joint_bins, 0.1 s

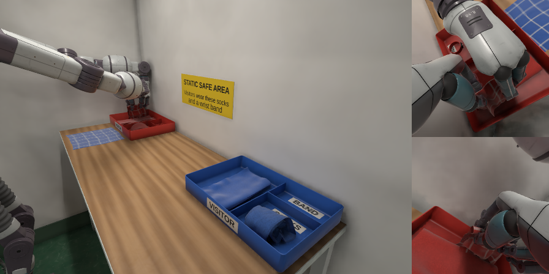R joints 70 -9 -79 35 126 -43 -83, 741 370 110, 7 42 -90, -2 91 42, 0, tips 22 45 154, 34 63 154, 7 65 156. L joints 71 25 -54 37 70 -89 -85, 816 370 116, -6 42 -90, 3 91 42, 0, tips 23 -47 154, 29 -66 156, 4 -59 154. Torso joints 570. Base. Camera 266 -1160 477, 55 75 -36, 81 -59 1

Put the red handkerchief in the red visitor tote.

127 130 128 130 127 128 128 0 128 128 128 128 128 128 128 128 128 127 127 128 129 128 129 130 0 128 128 128 128 128 128 128 128 128 128 128 128 128
